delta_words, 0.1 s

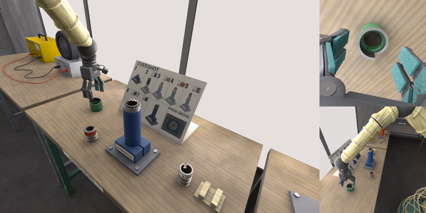R -315 416 757, 0 100 -1, -30 -1 -96, 82. Camera 520, 4 53 85, 100 -7 0

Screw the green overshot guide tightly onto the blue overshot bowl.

R right 1 down 16 near 1
